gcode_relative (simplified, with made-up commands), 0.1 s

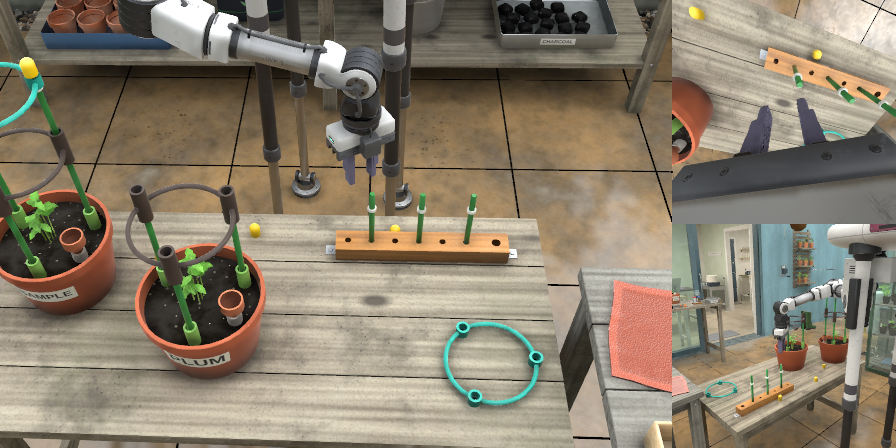R 578 163 250, 1 0 -100, -63 78 -1, 32. Base. Camera 1510 331 1218, -63 -15 -76, -20 98 -3

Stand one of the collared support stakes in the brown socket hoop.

G91 G1 X-4.9 Y4.8 Z-12.0
